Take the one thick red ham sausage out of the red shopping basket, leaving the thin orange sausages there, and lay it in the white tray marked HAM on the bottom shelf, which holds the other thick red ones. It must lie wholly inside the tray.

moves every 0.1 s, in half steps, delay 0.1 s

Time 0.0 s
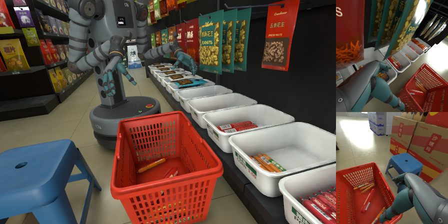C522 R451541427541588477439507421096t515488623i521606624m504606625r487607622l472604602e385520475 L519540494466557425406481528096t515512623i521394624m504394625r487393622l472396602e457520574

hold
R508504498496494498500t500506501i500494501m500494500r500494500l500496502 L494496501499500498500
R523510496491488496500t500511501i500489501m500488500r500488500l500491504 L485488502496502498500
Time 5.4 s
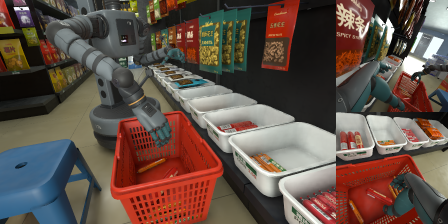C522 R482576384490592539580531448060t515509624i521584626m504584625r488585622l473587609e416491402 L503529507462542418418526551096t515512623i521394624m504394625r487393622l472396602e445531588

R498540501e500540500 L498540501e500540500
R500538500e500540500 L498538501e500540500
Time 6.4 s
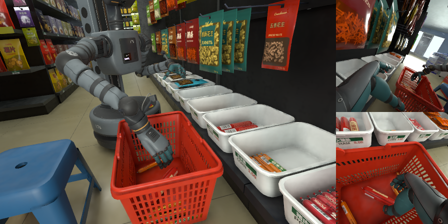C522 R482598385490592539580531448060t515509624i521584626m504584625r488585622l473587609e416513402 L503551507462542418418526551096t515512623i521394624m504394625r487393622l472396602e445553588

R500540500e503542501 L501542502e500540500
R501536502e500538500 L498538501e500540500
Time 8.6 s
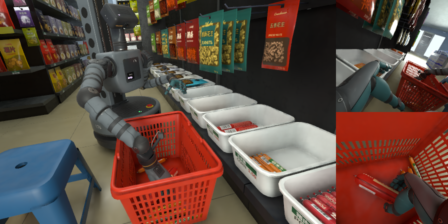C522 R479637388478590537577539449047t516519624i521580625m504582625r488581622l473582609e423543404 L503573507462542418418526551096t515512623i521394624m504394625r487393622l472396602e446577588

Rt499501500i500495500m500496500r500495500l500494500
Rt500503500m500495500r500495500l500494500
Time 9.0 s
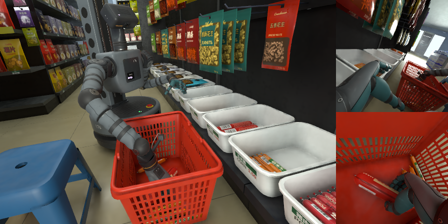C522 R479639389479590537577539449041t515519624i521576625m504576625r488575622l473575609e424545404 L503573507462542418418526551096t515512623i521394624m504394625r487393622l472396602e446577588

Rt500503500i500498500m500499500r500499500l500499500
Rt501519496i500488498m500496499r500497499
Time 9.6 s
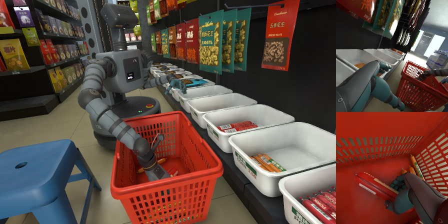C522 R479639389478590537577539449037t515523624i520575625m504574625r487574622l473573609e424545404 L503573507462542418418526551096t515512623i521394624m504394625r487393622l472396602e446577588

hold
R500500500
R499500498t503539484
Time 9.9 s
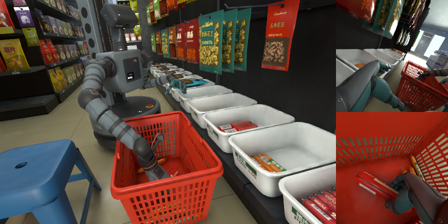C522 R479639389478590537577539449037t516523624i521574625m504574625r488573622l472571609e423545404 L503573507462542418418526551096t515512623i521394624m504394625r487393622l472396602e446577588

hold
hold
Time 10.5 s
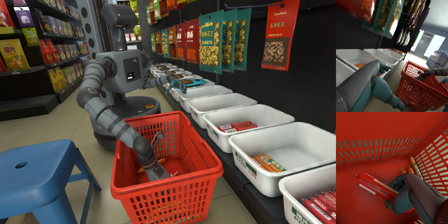C522 R479636389478590537577539449036t516522624i521574625m504574625r488573621l473571609e422543404 L503573507462542418418526551096t515512623i521394624m504394625r487393622l472396602e446577588

R499424491496492489500e465458488
R499436491496490489500
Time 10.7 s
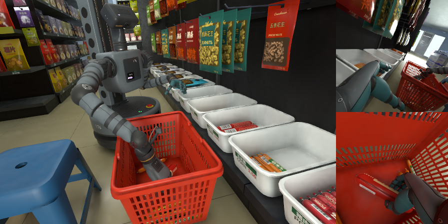C522 R479629388480591535579536450036t517522624i521574625m504574625r488573621l473571609e419538402 L503573507462542418418526551096t515512623i521394624m504394625r487393622l472396602e446577588

R499462494
R501486497499498498500
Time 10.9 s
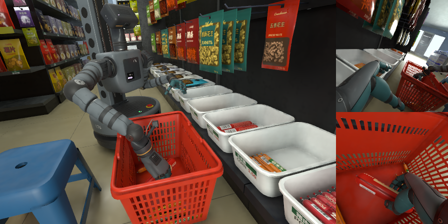C522 R479622386483593533582532452036t517522624i521574625m504574625r487573621l472570609e414534401 L503573507462542418418526551096t515512623i521394624m504394625r487393622l472396602e446577588

hold
Rt501539484l501498500
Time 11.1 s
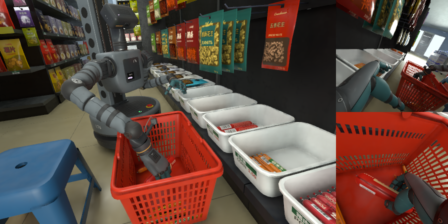C522 R479620386483593532583531453036t517522624i521574625m504574625r487573621l472570609e414534401 L503573507462542418418526551096t515512623i521394624m504394625r487393622l472396602e446577588

R500492500501498497500
R502470496498492489500
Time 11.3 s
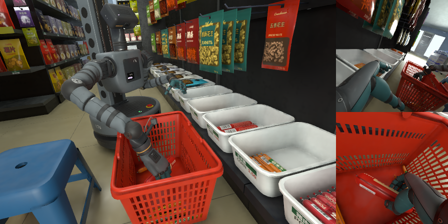C522 R479620386483593532583531453036t517522624i521574625m504574625r487573621l473570609e414534401 L503573507462542418418526551096t515512623i521394624m504394625r487393622l472396602e446577588

R503442489493486481500
R505416485489482469500
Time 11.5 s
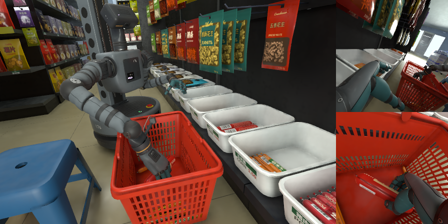C522 R479618386486594531585528455036t516522624i521574625m504574625r487573621l473570609e412533401 L503573507462542418418526551096t515512623i521394624m504394625r487393622l472396602e446577588

R506400487487478463500
R511392491486476457500
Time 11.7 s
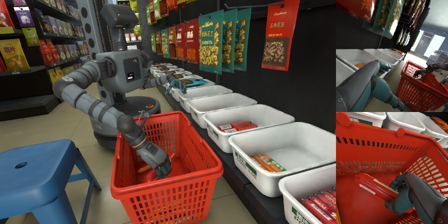C522 R480609384494596526590517460036t516522624i521574625m504574625r487573621l473570609e405531401 L503573507462542418418526551096t515512623i521394624m504394625r487393622l472396602e446577588

R519392496487476454500
R530400503488480453500
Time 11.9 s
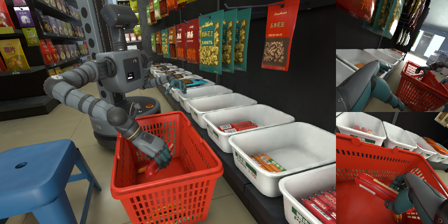C522 R482598382508597521595499468036t516522624i521574625m504574625r487573621l473570609e397530403 L503573507462542418418526551096t515512623i521394624m504394625r487393622l472396602e446577588

R541408510488482453500
R555418518488486453500t500540484
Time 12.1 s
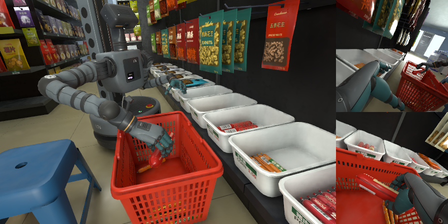C522 R486587382523596518595481476036t516522624i521574625m504574625r487573621l473570609e393530404 L503573507462542418418526551096t515512623i521394624m504394625r487393622l472396602e446577588

R568428524492490456500
R580444532494492462500
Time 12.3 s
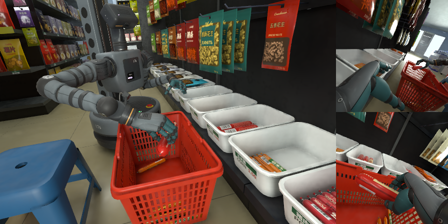C522 R492577384539591515591463483036t516522624i521574625m504574625r487573621l473570609e392530404 L503573507462542418418526551096t515512623i521394624m504394625r487393622l472396602e446577588

R586458535493496465500
R589468540495500468500
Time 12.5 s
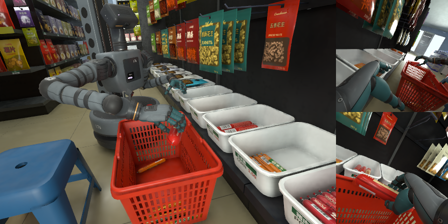C522 R501571387552584515585450487036t515522624i521573625m504574625r487573621l473570609e395532403 L503573507462542418418526551096t515512623i521394624m504394625r487393622l472396602e446577588

R591476543497504472500e555552498
R592482548498506473500
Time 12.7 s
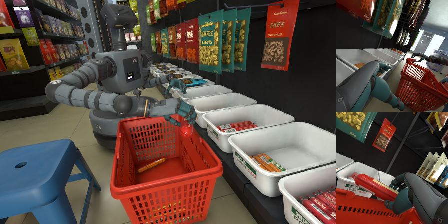C522 R512567392562578513579440488036t515522624i521573625m504573625r487573621l473570609e400536402 L503573507462542418418526551096t515512623i521394624m504394625r487393622l472396602e446577588

R590490553501508474500
R588500557502514476500
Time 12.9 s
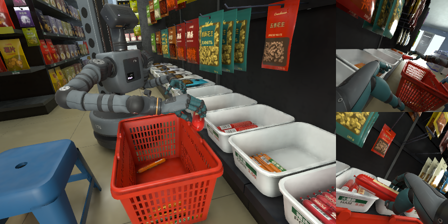C522 R522566397569571511572432487036t515522624i521573625m504573625r487573621l473570609e407542403 L503573507462542418418526551096t515512623i521394624m504394625r487393622l472396602e446577588

R585512561502518480500
R583520565505520485500e583536522
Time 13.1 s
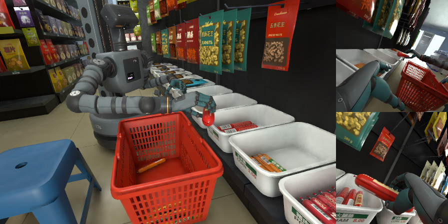C522 R532565403576564508565426483036t515522624i521573625m504573625r487573621l473570609e415547404 L503573507462542418418526551096t515512623i521394624m504394625r487393622l472396602e446577588

R581526566507522489500
R581532566508524493500
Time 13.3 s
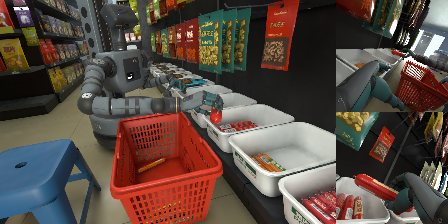C522 R542567410580560504559423477036t515522624i521573625m504573625r487573621l473570609e424550406 L504573507462542418418526551096t515512623i521394624m504394625r487393622l472396602e446577588

R580532564508526498500e597536554
R576528557512532504500e597530565
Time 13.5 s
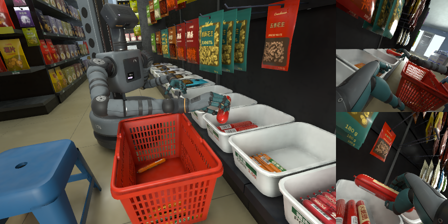C522 R551571416582558498554422469036t515522624i521573625m504573625r487573621l473570609e434555411 L504573507462542418418526551096t515512623i521394624m504394625r487393622l472396602e446577588

R564530548519538508500
R544530530523544512500
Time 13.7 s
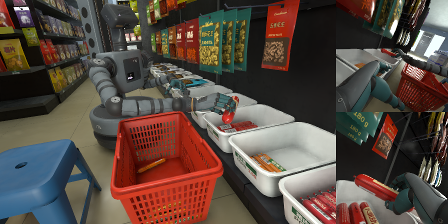C522 R559575423580559491551424459036t515522624i521573625m504573625r487573621l473570609e444558418 L504573507462542418418526551096t515512623i521394624m504394625r487393622l472396602e446577588

R522536510525546515500
R512536500525544515500
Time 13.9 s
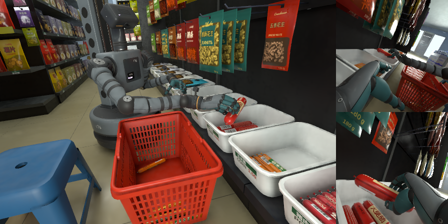C522 R564579426575564484546431445036t515522624i521573625m504573625r487573621l473570609e453560426 L504573507462542418418526551096t515512623i521394624m504394625r487393622l472396602e446577588

R507538500525542515500
R507534500524536516500
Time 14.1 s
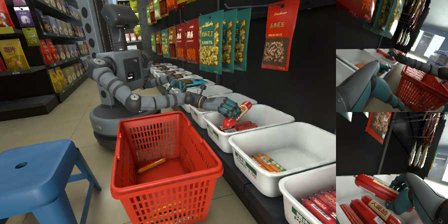C522 R566584426568570478540440431036t515522624i521573625m504573625r487573621l473570609e459561433 L504573507462542418418526551096t515512623i521394624m504394625r487393622l472396602e446577588

R508530498520526514500
R505524497515520510500
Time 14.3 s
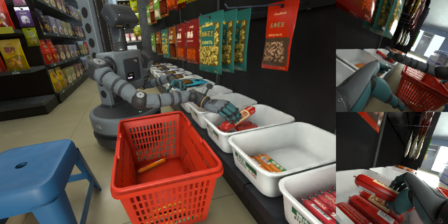C522 R566588426559577476533449420036t515522624i521573625m504573625r487573621l473570609e464560440 L504573507462542418418526551096t515512623i521394624m504394625r487393622l472396602e446577588

R502520499512516509500t503541483i499479493l499498500
R501516502509510507500
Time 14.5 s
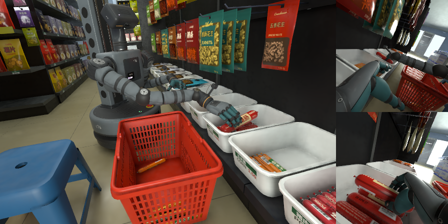C522 R567592425554581476528456415036t515522624i521573625m504573625r487573621l473570609e467558445 L504573507462542418418526551096t515512623i521394624m504394625r487393622l472396602e446577588

R499512503506508506500
R497510502505506504500
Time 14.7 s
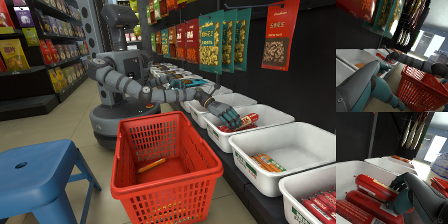C522 R567594425550583477526460412036t515522624i521573625m504573625r487573621l472571609e469557449 L504573507462542418418526551096t515512623i521394624m504394625r487393622l472396602e446577588

R497510502504504502500
R498506501503502501500
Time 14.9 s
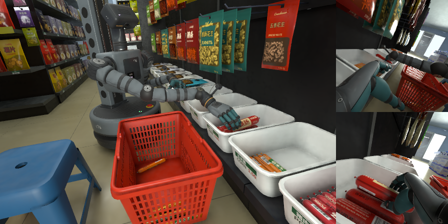C522 R567595426548585477524462411036t515522624i521573625m504573625r487573621l472571609e471556451 L504573507462542418418526551096t515512623i521394624m504394625r487393622l472396602e446577588

hold
hold
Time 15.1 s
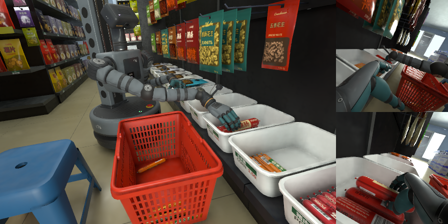C522 R566596426547585477524463410036t515522624i521572625m504573625r487573621l472571609e471556452 L504573507462542418418526551096t515512623i521394624m504394625r487393622l472396602e446577588

R499500498t501522494i500490498m500494498r501498500l500498500
Rt501500500i500500501m500499500r500499500l500500501
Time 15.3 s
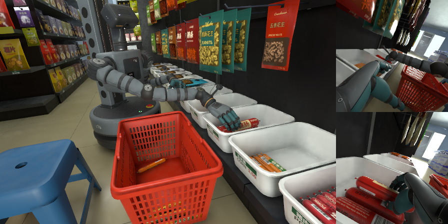C522 R566596426547585477524463410036t515522624i521572625m504573625r487573621l472571609e471556452 L504573507462542418418526551096t515512623i521394624m504394625r487393622l472396602e446577588

Rt500499500i500501500m500501500r500501500l500501500
Rt500499500i500502500m500502500r500502500l500502500
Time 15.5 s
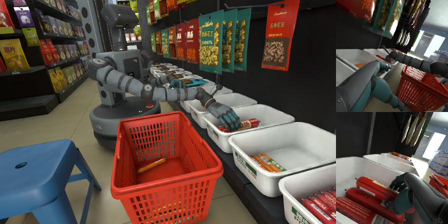C522 R566596426547585477524463410037t515521624i521573625m504574625r488573621l473572609e471556452 L504573507462542418418526551096t515512623i521394624m504394625r487393622l472396602e446577588

Rt500499500i500503500m500502500r500503500l500503499
Rt500498500i500503500m500503500r500503500l500503500
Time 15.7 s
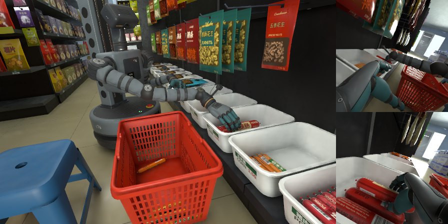C522 R566596426547585478524463410040t515519624i521573625m504575625r487574621l473572609e471556452 L504573507462542418418526551096t515512623i521394624m504394625r487393622l472396602e446577588

Rt500490499i500509500m500508500r500508500l500511500
Rt500492500i500507500m500506500
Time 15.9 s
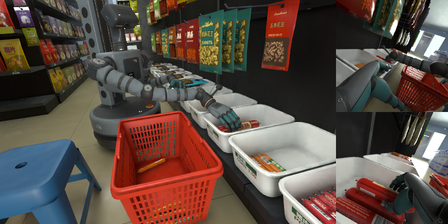C522 R567596426547585478524463410042t515518624i521575625m504576625r488576621l473574609e471556452 L504573507462542418418526551096t515512623i521394624m504394625r487393622l472396602e446577588

Rt500495500i500504500m500503500r500504500
hold
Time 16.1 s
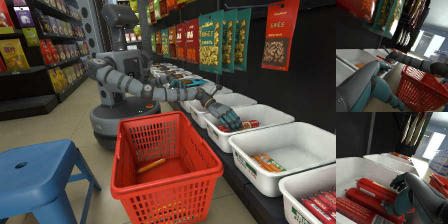C522 R567596426548585478524463410054t515512624i521581625m504582625r488581621l473582610e471556452 L504573507462542418418526551096t515512623i521394624m504394625r487393622l472396602e446577588

Rt500501500
hold
R498496501
R498494501
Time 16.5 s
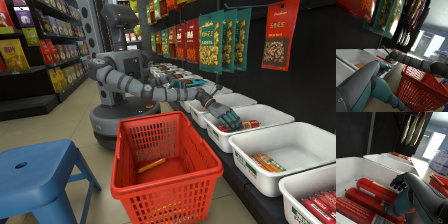C522 R566596426547585478524463410055t515512624i521582625m504582625r488582621l473584609e471556452 L504573507462542418418526551096t515512623i521394624m504394625r487393622l472396602e446577588

R499492498
R499490498
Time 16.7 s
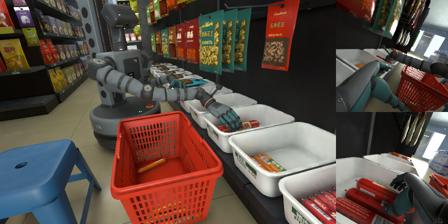C522 R566596426548585478524463410055t515512624i521582625m504582625r488582621l473584609e471556452 L504573507462542418418526551096t515512623i521394624m504394625r487393622l472396602e446577588

R498486501497500499500t500498500i500502500m500502500r500502500l500502500
R497484502495498499500
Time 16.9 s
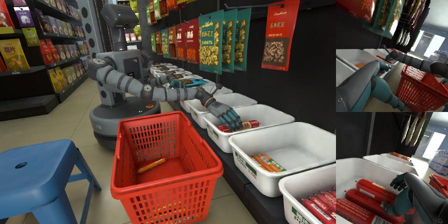C522 R566595426548585478524463410055t515512624i521582625m504582625r488582621l473584609e471556451 L504573507462542418418526551096t515512623i521394624m504394625r487393622l472396602e446577588

R495480503491494496500
R493476504485492495500
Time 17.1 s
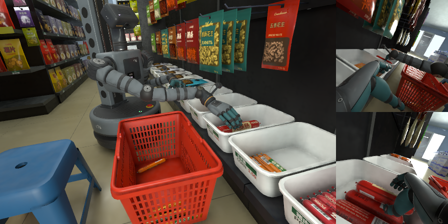C522 R566593426548584476524461411057t515511624i521583625m504583625r487583621l473586609e470556450 L504573507462542418418526551096t515512623i521394624m504394625r487393622l472396602e446577588

R485472502480488493500e476512461
R472472496477484493500e462522444
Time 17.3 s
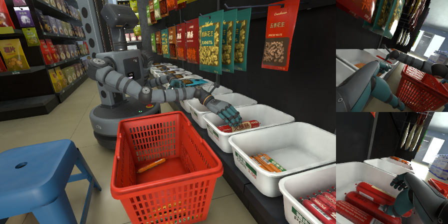C522 R566591426550582473526456414058t515510624i521583625m504583625r487584621l473586609e468558448 L504573507462542418418526551096t515512623i521394624m504394625r487393622l472396602e446577588

R457472491477482493500e445536442
R446468483474482492500e433536438
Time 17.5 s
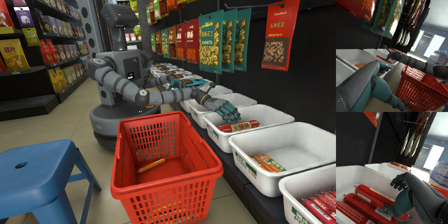C522 R563587426554578469530448420058t515510624i521583625m504583625r487584621l473586609e464560442 L504573507462542418418526551096t515512623i521394624m504394625r487393622l472396602e446577588

R438460479477482493500e426528439
R437448477481486495500e426528451
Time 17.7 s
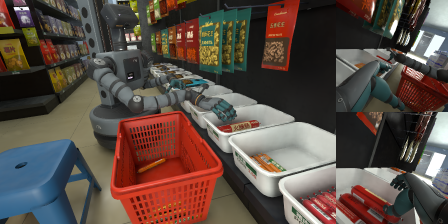C522 R557584424559573466533439428058t515510624i521583625m504583625r487584621l473586609e457564435 L504573507462542418418526551096t515512623i521394624m504394625r487393622l472396602e446577588

R444444477485490495500e440516461
R457454483490494494500
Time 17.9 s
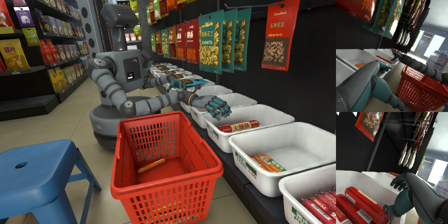C522 R550578421562569464536434435058t515510624i521583625m504583625r487584621l473586609e449567429 L504573507462542418418526551096t515512623i521394624m504394625r487393622l472396602e446577588

R475468489
R490486494
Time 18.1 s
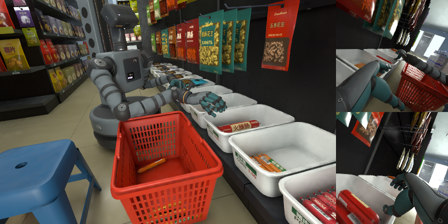C522 R546573419565566463536430438058t515510624i521583625m504583625r487584621l473586609e444568425 L504573507462542418418526551096t515512623i521394624m504394625r487393622l472396602e446577588

R498496497499500498500
hold
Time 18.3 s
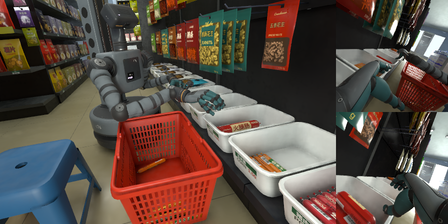C522 R544571419565566463536430439058t515510624i521583625m504583625r487584621l473586609e443568424 L504573507462542418418526551096t515512623i521394624m504394625r487393622l472396602e446577588

hold
hold
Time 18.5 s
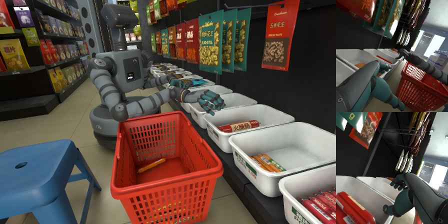C522 R544571419565566462536429439058t515510624i521583625m504583625r487584621l473586609e443568424 L504573507462542418418526551096t515512623i521394624m504394625r487393622l472396602e446577588

hold
hold
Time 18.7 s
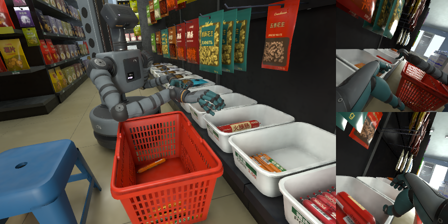C522 R544571419565566462536429439058t515510624i521583625m504583625r487584621l473586609e443568424 L504573507462542418418526551096t515512623i521394624m504394625r487393622l472396602e446577588

R498498501
hold
